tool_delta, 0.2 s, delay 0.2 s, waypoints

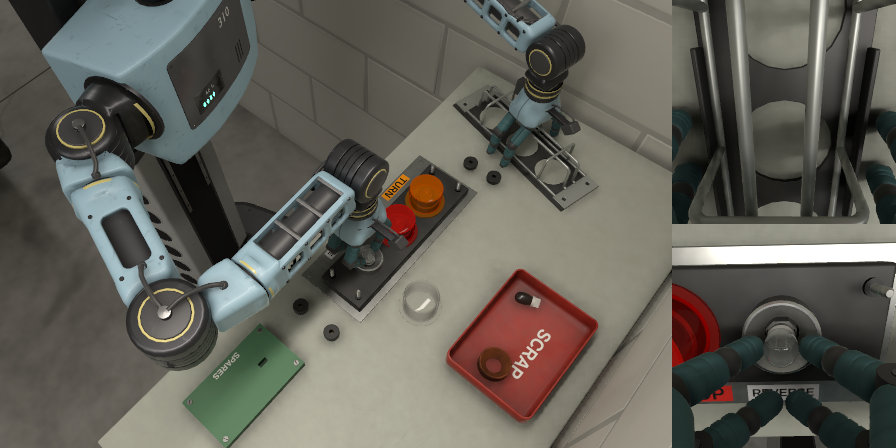R -7 874 456, 0 100 0, -67 0 -74, 19, tips 18 -19 130, 19 17 130, -19 8 127, -19 -9 127. L 308 912 697, 0 100 0, -84 0 -55, 107, tips 19 62 131, 19 -62 131, -19 -62 131, -19 62 131. Base. Camera 927, -5 87 50, 100 5 0

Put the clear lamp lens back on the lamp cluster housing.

R503500471500500500524t500486501i500515501m500523504r500477504 L500500500500500500499t500500500i500500500m500500500r500499500 B500500500
